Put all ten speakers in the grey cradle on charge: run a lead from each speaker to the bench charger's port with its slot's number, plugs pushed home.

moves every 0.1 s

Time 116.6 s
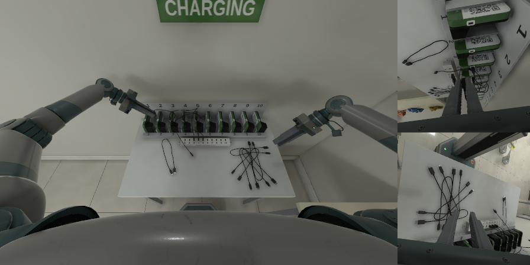C556 R595649334445582484417444499028e659578265 L430654385571571500499500600011e363587301 E500556

L488541528
L493535518
L496528510
L498520504500500500500
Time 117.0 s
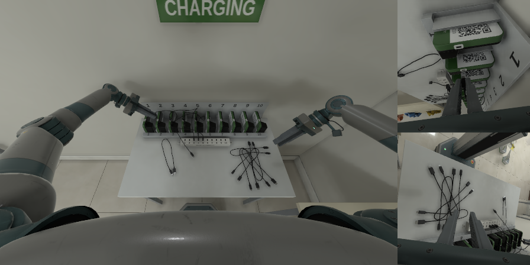C556 R595649334445582484417444499028e659578264 L427666391570571501499500600011e372593308 E500556

L499513501
hold
hold
hold
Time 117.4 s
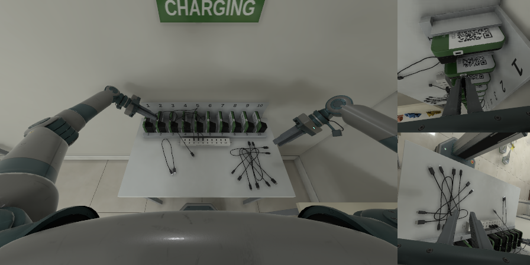C556 R595649334445582484417444499028e659578264 L427669391571571501499500600011e375595309 E500556

hold
hold
hold
L500498498
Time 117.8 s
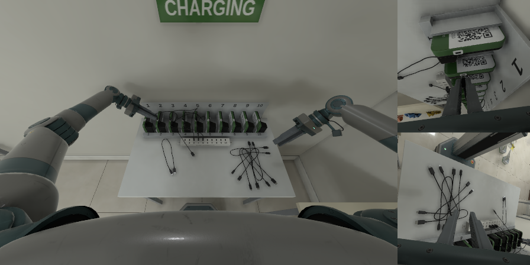C556 R595649334445582484417444499028e659578264 L427669391571571501499500600011e375595309 E500556

hold
hold
L500499499
hold
